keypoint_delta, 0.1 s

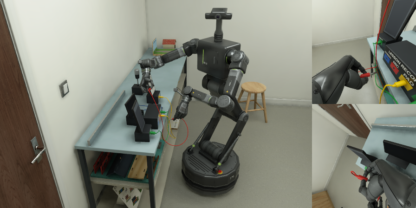R -70 784 1652, 59 35 -72, -72 64 -28, 1, tips 18 34 106, 19 56 107, 7 46 62, -10 43 56, -22 42 51. L 87 1028 1674, -49 87 4, 7 0 100, 0, tips 13 -37 124, 16 -58 126, 7 -45 63, -10 -43 56, -22 -42 50. Base. Camera 1078, -2 47 88, 100 5 0

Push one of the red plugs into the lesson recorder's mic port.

R497547501495502495500496497t501510496i502489493m500500500r500500500l500500500 L500500500t506473488i506529485m500500500r500500500l500500500
